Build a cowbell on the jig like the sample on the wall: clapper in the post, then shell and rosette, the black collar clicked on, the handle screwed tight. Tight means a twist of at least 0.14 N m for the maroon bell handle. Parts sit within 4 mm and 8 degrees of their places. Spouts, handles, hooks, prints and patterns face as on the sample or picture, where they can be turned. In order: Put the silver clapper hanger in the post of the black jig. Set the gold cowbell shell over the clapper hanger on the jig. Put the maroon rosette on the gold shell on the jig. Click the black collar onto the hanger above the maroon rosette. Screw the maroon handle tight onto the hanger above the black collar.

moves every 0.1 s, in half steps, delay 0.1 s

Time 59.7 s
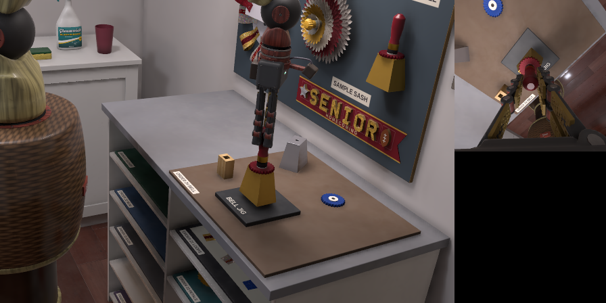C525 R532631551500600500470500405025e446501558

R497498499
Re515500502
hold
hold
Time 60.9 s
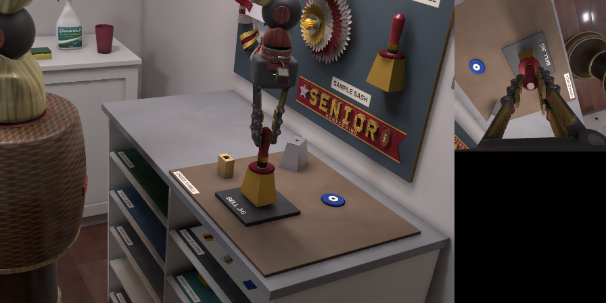C525 R532631551501600500400501503025e446501558

R496498498498606501500
R497498499498604501500
R497498499500604500500
R497498499500606500500
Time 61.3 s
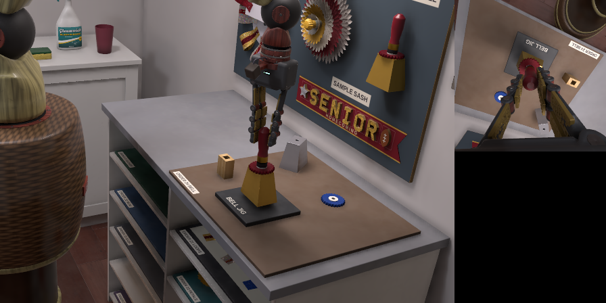C525 R532631551500600500431500572025e446501558

R496500498500606500500
R496500498500604500500
R496500498498604501500
R498500497498606501500
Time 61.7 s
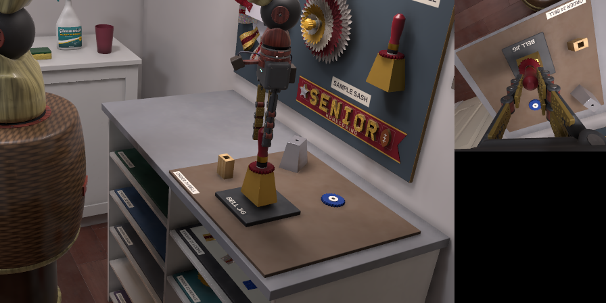C525 R532631551500600501503499600025e446501558

R498500497498606501500
R498500497498604501500
R496500498498604501500
R495500496498606501500
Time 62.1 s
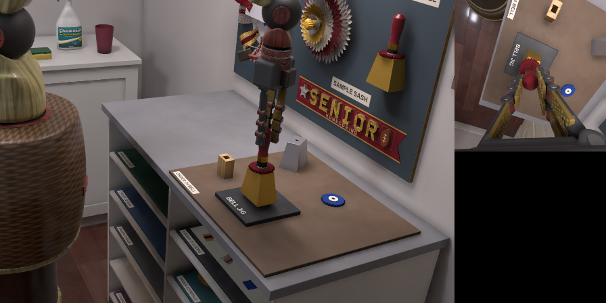C525 R533631551500600501573499569025e447501558

R495500496498606501500
R495500496498604501500
R494500499498604501500
R494498499499604503500
